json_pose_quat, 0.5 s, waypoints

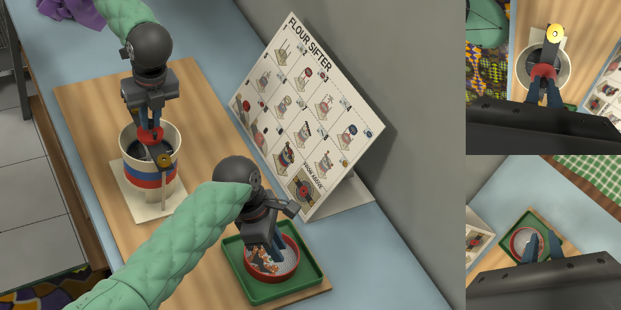R 958 -34 158, 46 -9 -88, -19 -98 0, 20. L 687 238 221, 0 0 -100, 91 42 0, 15. Base. Camera 779 -906 1369, 5 68 -73, 100 0 7
{"right": {"position": [0.958, -0.034, 0.158], "rotation": [0.024, 0.965, -0.093, 0.243], "gripper": 0.020}, "left": {"position": [0.687, 0.238, 0.221], "rotation": [0.000, -0.540, -0.841, 0.000], "gripper": 0.015}, "base": [0.000, 0.000, 0.000]}

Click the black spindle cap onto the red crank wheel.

{"left": {"position": [0.687, 0.238, 0.212], "gripper": 0.000}}
